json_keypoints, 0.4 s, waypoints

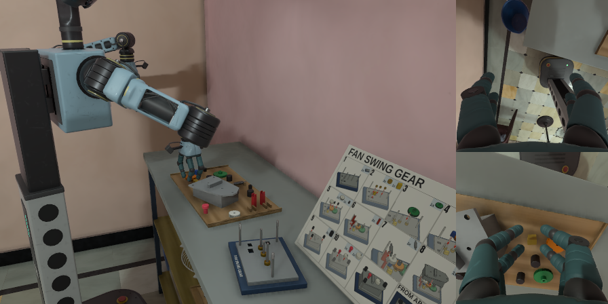R 367 -132 55, 0 0 -100, 1 100 0, 25, tips 19 -21 131, 19 21 131, -19 21 131, -19 -21 131. L 342 335 297, 0 0 -100, 0 -100 0, 112, tips 19 66 131, 19 -66 131, -19 -66 131, -19 66 131. Base. Camera -240 -1246 555, 54 78 -31, 82 -57 -1
{"right": {"points": [366.9, -131.2, 174.5, 366.8, -154.4, 54.6, 367.3, -109.2, 54.4], "thumb": [18.6, -20.8, 130.6], "index": [18.6, 20.7, 131.0], "middle": [-18.6, 21.1, 131.0], "ring": [-18.6, -20.8, 131.1]}, "left": {"points": [342.0, 335.3, 417.1, 341.8, 269.3, 297.2, 341.8, 401.0, 297.0], "thumb": [18.6, 66.1, 131.1], "index": [18.6, -66.0, 131.1], "middle": [-18.6, -66.0, 131.1], "ring": [-18.6, 66.1, 131.0]}, "base": [0.0, 0.0, 0.000]}

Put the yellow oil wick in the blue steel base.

{"right": {"points": [367.4, -131.7, 154.5, 367.6, -155.2, 34.6, 367.3, -109.3, 34.4], "index": [18.6, 20.7, 130.9], "middle": [-18.6, 21.6, 131.7], "ring": [-18.6, -21.0, 131.2]}, "left": {"points": [342.1, 335.4, 417.0, 342.0, 269.4, 297.1, 342.0, 401.1, 297.0]}, "base": [0.3, 0.6, 0.000]}
